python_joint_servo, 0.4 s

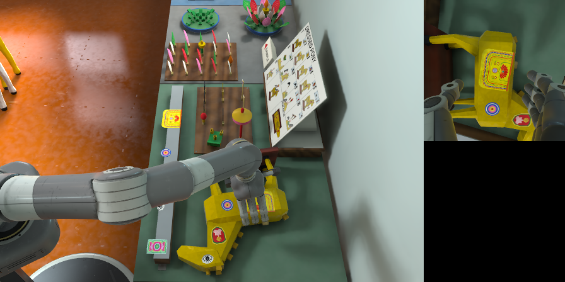R joints 47 66 51 84 -72 54 116, 719 -157 126, 19 4 -98, -36 -93 -11, 131, tips 0 -78 176, 30 77 178, 0 76 178, -30 77 178. Torso joints 792. Base. Camera 279 -698 1266, 31 55 -78, 87 -50 -1
arm.servo_j([0.827, 1.144, 0.888, 1.473, -1.263, 0.945, 2.032])
arm.gripper.move(0.131)
arm.move_thumb(0.000, -0.078, 0.176)
arm.move_index(0.030, 0.077, 0.178)
arm.move_middle(0.000, 0.076, 0.178)
arm.move_ring(-0.030, 0.077, 0.178)
torso.move(0.792)
base.move(0.000, 0.000, 0.000)

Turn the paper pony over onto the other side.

arm.servo_j([0.823, 1.149, 0.880, 1.477, -1.270, 0.927, 2.047])
arm.gripper.move(0.133)
arm.move_thumb(0.000, -0.079, 0.176)
arm.move_middle(0.000, 0.077, 0.178)
